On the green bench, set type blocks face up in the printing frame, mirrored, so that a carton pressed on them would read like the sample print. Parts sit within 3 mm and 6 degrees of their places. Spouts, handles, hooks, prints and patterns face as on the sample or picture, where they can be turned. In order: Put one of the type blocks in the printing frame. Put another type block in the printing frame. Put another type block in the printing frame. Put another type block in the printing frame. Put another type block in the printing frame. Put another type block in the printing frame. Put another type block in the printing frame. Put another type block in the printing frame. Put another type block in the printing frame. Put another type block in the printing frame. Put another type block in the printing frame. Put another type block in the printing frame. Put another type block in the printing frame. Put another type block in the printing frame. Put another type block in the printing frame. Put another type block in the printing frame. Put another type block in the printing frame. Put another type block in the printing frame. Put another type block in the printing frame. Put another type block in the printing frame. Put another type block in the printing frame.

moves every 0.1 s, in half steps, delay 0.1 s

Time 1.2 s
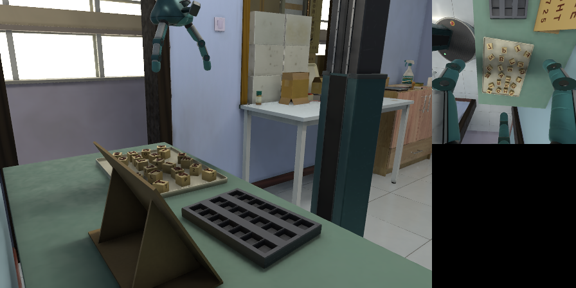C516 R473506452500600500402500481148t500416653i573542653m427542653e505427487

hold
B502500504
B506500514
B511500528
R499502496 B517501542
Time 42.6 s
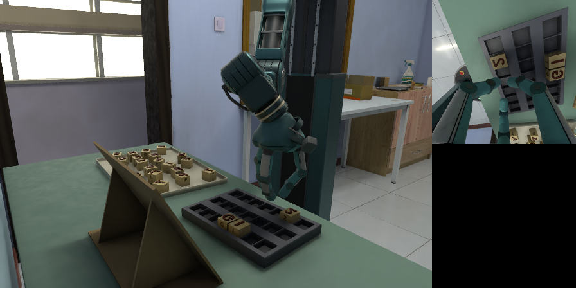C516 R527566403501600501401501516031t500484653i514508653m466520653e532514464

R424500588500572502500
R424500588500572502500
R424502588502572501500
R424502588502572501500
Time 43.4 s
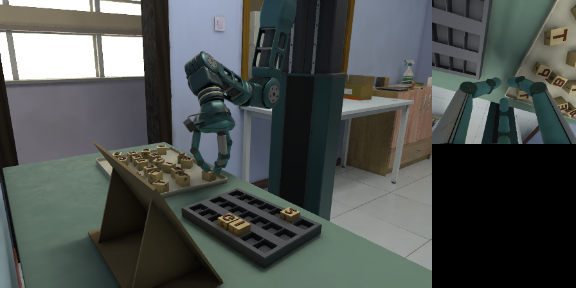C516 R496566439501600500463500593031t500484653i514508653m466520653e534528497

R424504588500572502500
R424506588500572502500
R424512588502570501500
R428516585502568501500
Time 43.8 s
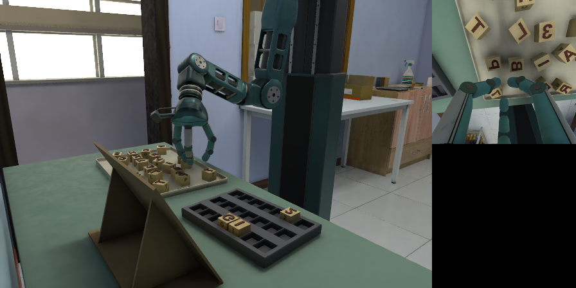C516 R481567457501600499513501599031t500484653i514508653m466520653e537529505

R439516570502558501500
R451512555500544502500
R469506534502526501500
R483502516502514501500
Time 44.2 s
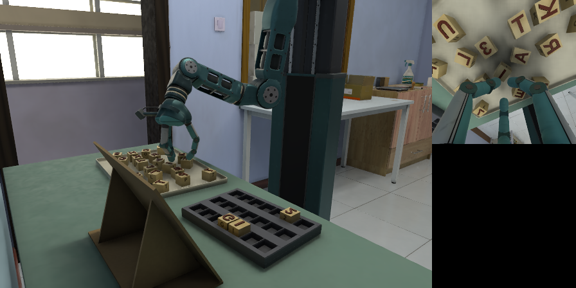C516 R469570471501600499549500587031t500484653i514508653m466520653e538529507

R493500506
hold
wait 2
Rt500491499m507496502
Rm506497502
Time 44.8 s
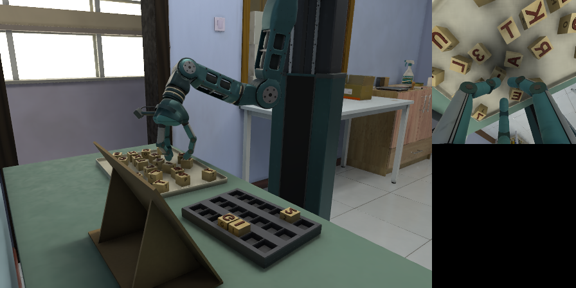C516 R468570472500600500552500586031t500484653i514508653m466520653e537529507

Rt500490500m506496502
Rt500486501m509495500
Rt500486501m510494499
Rm510494498
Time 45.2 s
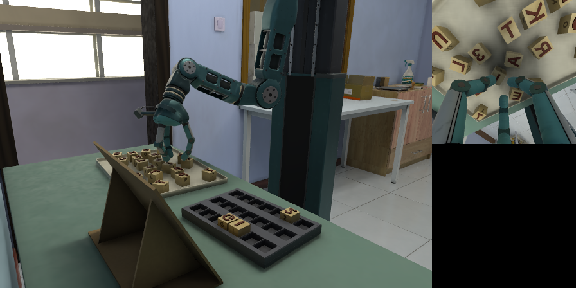C516 R468570472500600500552500586034t500473652i514508653m473516655e537529507

Rm510494498
hold
hold
R500506498
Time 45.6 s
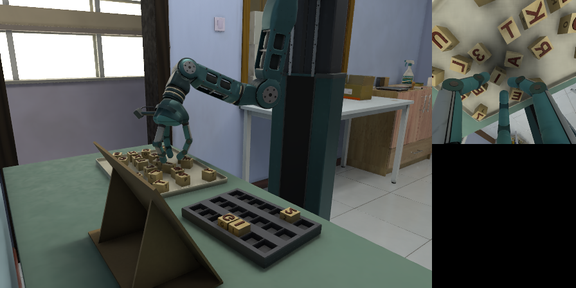C516 R468570472500600500552500586032t500462653i514508653m485509653e537529507

R500512498
R500520500
R500522500
R500518500
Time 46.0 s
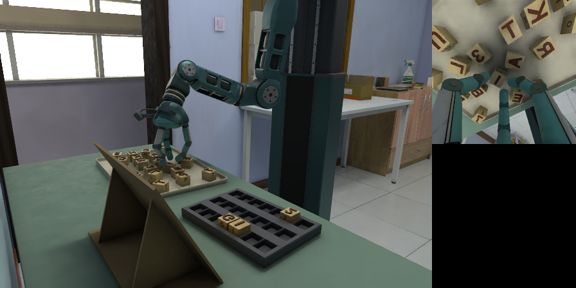C516 R468572472500600500552500586030t500462653i514508653m486508653e538529507

R500512500
R500506500
hold
hold
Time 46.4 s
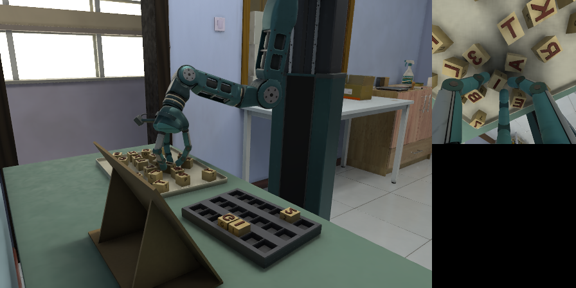C516 R468575472500600500552500586030t500462653i514508653m486508653e538529508

hold
Rt500507500i495497500m505497500
hold
hold
Rt500504499i496498499m503498499
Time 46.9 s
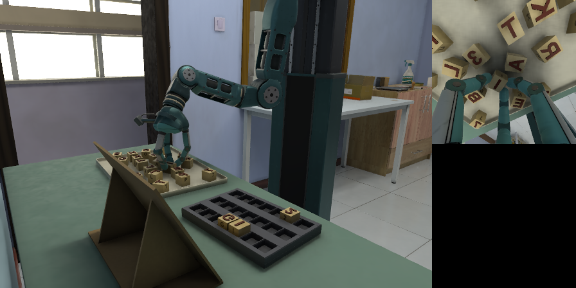C516 R468575472500600500552500586023t500466653i511506653m489506653e538529508

Rt500507498i495497497m504497498
Rt500509497i493496496m506497497
Rt500511497i492496496m507496497
Rt500513496i492495496m507496497
Rt500514495
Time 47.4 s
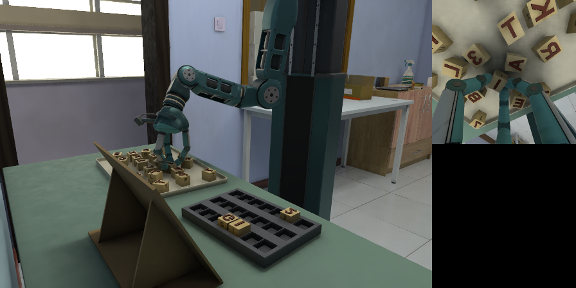C516 R468575472500600500552500586020t500467653i509505652m491505653e538529508

hold
hold
R500496500
R500488500
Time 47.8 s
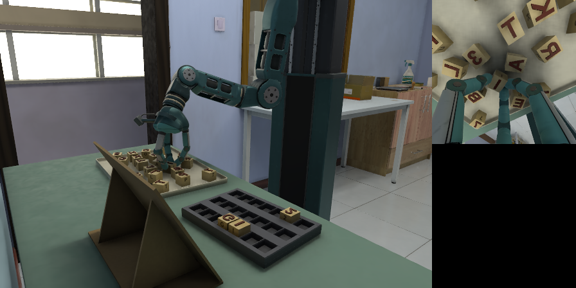C516 R468575472500600500552500586019t500467653i509505652m491505653e538529508

R500474500
R500462498
R504456493500498500500
R512456481500492500500
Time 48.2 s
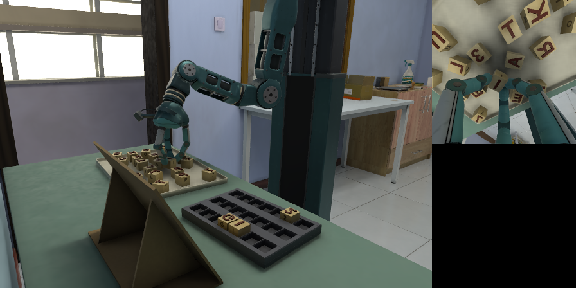C516 R468570472500600500552500586019t500467653i509505652m491505653e537529507

R527464459500480500500
R540476435500468500500
R553488413500456498500
R562496397500450498500
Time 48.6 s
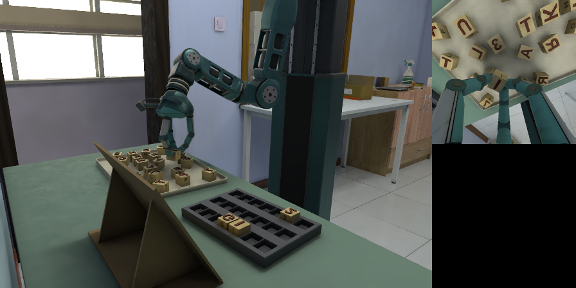C516 R473563464500600500540500591019t500467653i509505652m491505653e536529506

R566500390500448498500
R568500387498446499500
R568500387498446499500
R570500387498446499500
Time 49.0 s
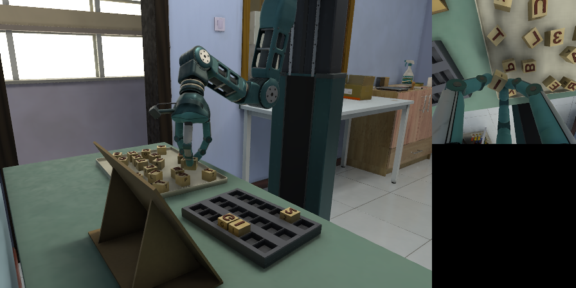C516 R486562442500600500505500600019t500467653i509505652m491505653e534528499

R570502387498444499500
R568504389498444499500
R566508390498446499500
R563510395498450499500
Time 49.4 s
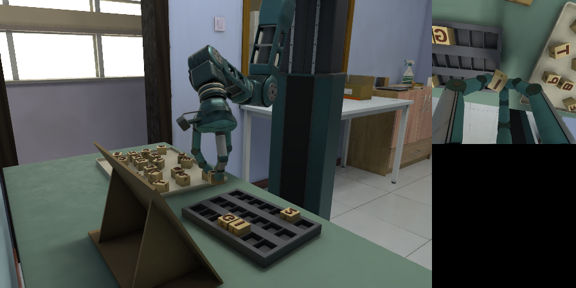C516 R500563420500600500466500594019t500467653i509505652m491505653e531525487

R554510409498456499500
R543508430498466499500
R526504455498478499500
R513502478500490498500
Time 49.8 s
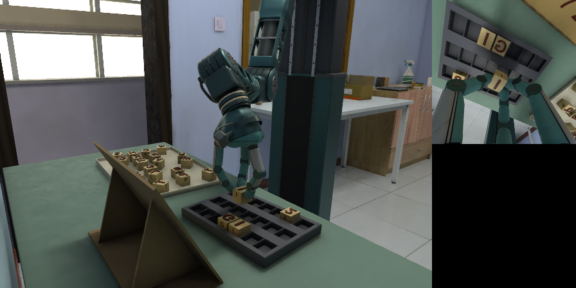C516 R511565401501600500439500579019t500467653i509505652m491505653e529519473

R504500493
hold
R500500500498500500500
hold
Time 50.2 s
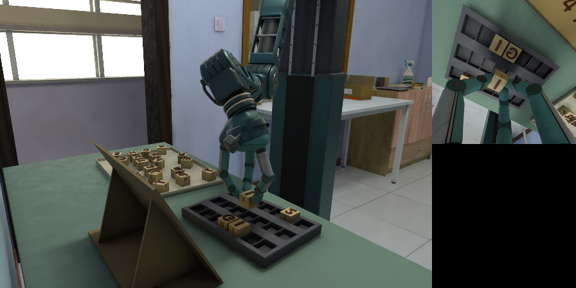C516 R513565398502600500435501576019t500467653i509505652m491505653e529517470

hold
hold
R498504500502500500500
R498510500
R498518500502500500500
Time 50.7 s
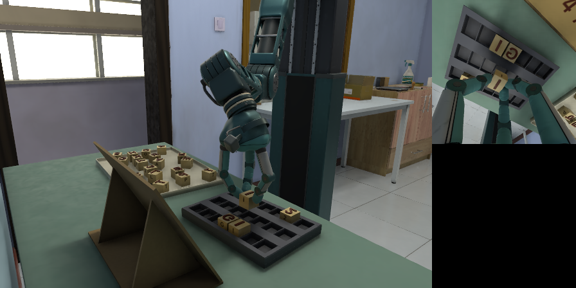C516 R513565398501600500435501576019t500467653i509505652m491505653e529517471

R500522500
R500522500
R500522500
R500518500
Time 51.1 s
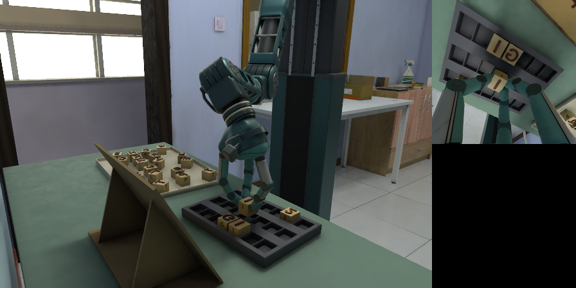C516 R513569398502600501435501576019t500467653i509505652m491505653e529517471

R500514500
R500508500
R500506500
hold
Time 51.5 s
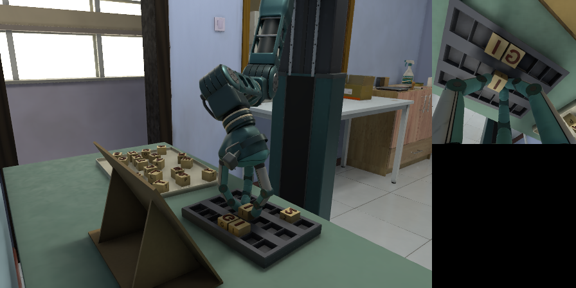C516 R513572398502600501435501576019t500467653i509505652m491505653e529517471

hold
hold
Rt500493500i506504500m494503500
Rt500490500
Rt500488500m494504500
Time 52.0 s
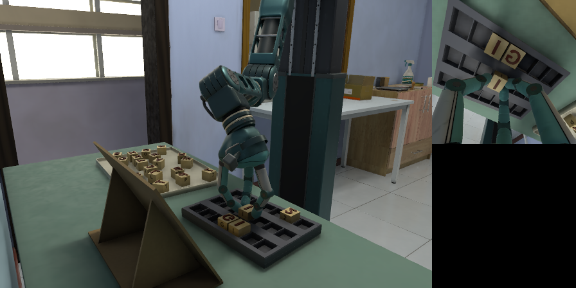C516 R513573398502600501435501576022t500465653i510506652m490506653e529517471

Rt500494500i506503500
Rt500501500i501501500m499500500
Rt500505500
Ri498499500
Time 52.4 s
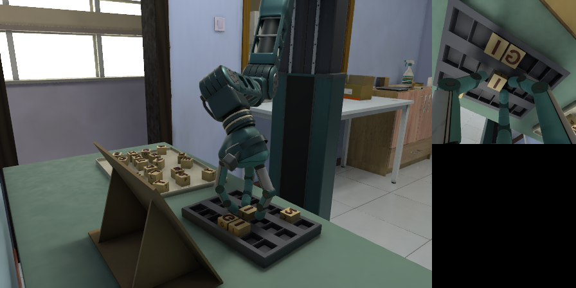C516 R513573398502600501435501576035t500458653i516509652m485509653e529517471

hold
hold
hold
R500496500
R500492500
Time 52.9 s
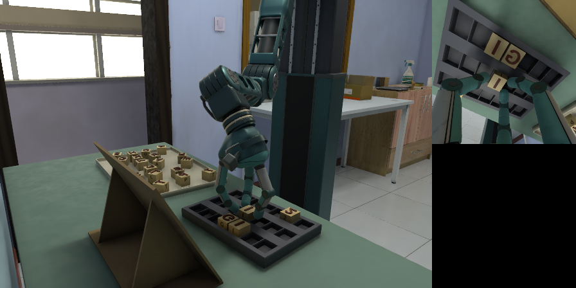C516 R513573398502600501435501576031t500461653i514508652m486508653e529517471

R499480502
R495472505502502500500
R483470516502512500500
R468476528500524502500
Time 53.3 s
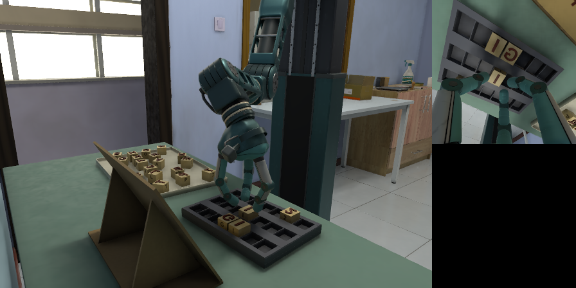C516 R512568399502600501436500577031t500461653i514508652m486508653e528517471

R445488546500538502500
R426494561500550502500
R416500571500558500500
R411500575500560502500
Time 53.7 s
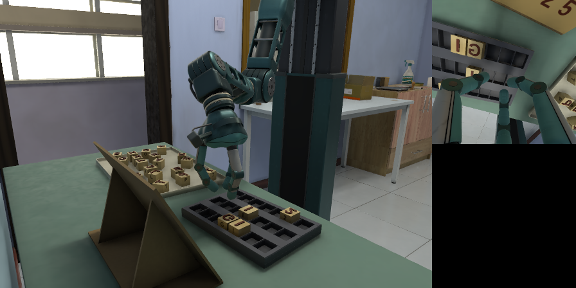C516 R500566409501600501461500592031t500461653i514508652m486508653e527521478

R411502575500562502500
R411506575500562502500
R413512574500562502500
R416516571500558502500
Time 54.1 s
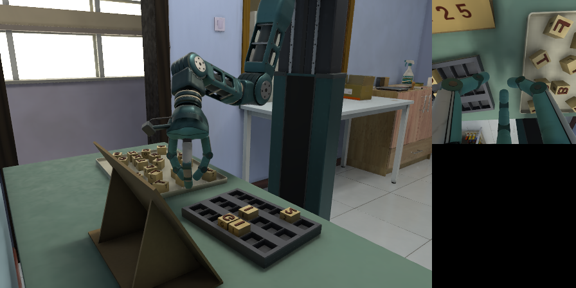C516 R482567424501600500504500600031t500461653i514508652m486508653e526524487

R428514560500550502500
R444512548500538502500
R466506529500524502500
R483502514502512501500
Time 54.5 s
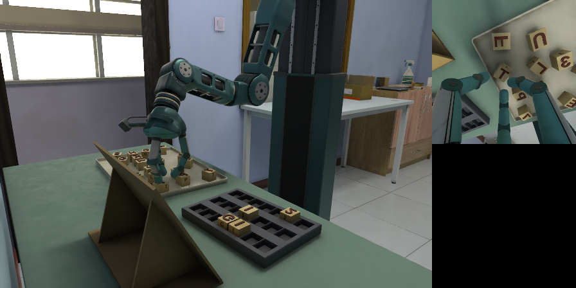C516 R468569436501600500536500593031t500461653i514508652m486508653e525525492

hold
R498500500
hold
hold
hold
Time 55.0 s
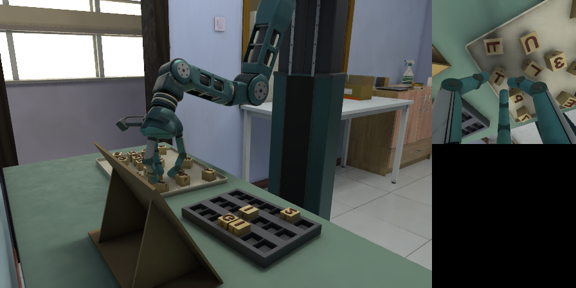C516 R467569437500600500539499592031t500461653i514508652m486508653e525525493

R500506500
R500512500
R500520500
R500522500
R500518500498500500500
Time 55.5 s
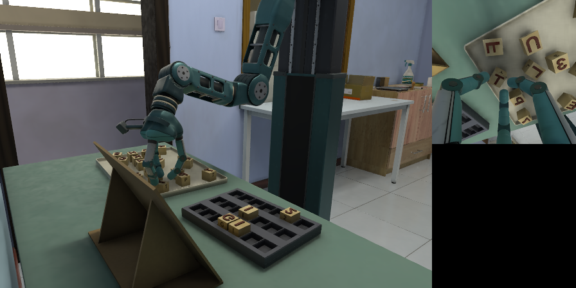C516 R467572437500600501539499592031t500461653i514508652m486508653e525525493

R500512500
hold
hold
R500500500
